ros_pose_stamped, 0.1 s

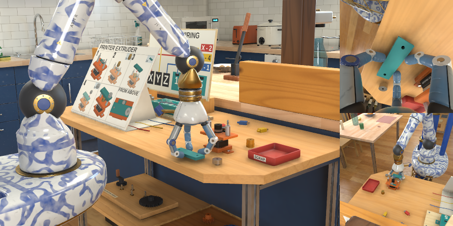R 357 -216 6, -1 0 -100, 98 -18 -1, 42, tips 0 -33 134, 22 15 132, -22 15 131. Base. Camera -508 -945 375, 72 66 -22, 67 -74 -3
pose: {position: {x: 0.3571, y: -0.2156, z: 0.0064}, orientation: {x: -0.769, y: -0.639, z: 0.002, w: 0.003}}
gripper: {position: 0.0415}
thumb: {thumb_x: 0.0000, thumb_y: -0.0327, thumb_z: 0.1342}
index: {index_x: 0.0225, index_y: 0.0146, index_z: 0.1317}
middle: {middle_x: -0.0225, middle_y: 0.0146, middle_z: 0.1314}
base: {forward: 0.0000, left: 0.0000, turn_left: 0.000}

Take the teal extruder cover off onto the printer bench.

pose: {position: {x: 0.3574, y: -0.2156, z: 0.0289}, orientation: {x: -0.769, y: -0.639, z: 0.002, w: 0.003}}
gripper: {position: 0.0529}
thumb: {thumb_x: 0.0000, thumb_y: -0.0365, thumb_z: 0.1399}
index: {index_x: 0.0295, index_y: 0.0181, index_z: 0.1367}
middle: {middle_x: -0.0300, middle_y: 0.0181, middle_z: 0.1369}
base: {forward: 0.0001, left: -0.0002, turn_left: 0.000}
